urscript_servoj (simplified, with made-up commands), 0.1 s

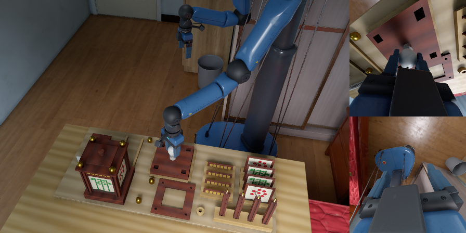R joints 2 -19 128 0 -109 -3, 310 -225 983, 1 0 -100, 0 -100 0, 94. L joints 11 25 54 0 -80 -170, 566 306 863, 0 0 -100, -36 93 0, 42. Torso joints 827. Base. Camera 829 1082 1940, -23 -65 -72, -94 33 0
right: servoj([0.0412, -0.3304, 2.2383, -0.0009, -1.9027, -0.0438])
right: rq_move(0)
left: servoj([0.1851, 0.4422, 0.9503, 0.0028, -1.3947, -2.9612])
left: rq_move(141)
set_torso([0.827])
set_base([0.000, 0.000, 0.0000])

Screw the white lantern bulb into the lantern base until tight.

right: servoj([0.0404, -0.3292, 2.2376, -0.0011, -1.9036, -0.0431])
left: servoj([0.1850, 0.4441, 0.9433, 0.0027, -1.3898, -2.9611])
left: rq_move(100)
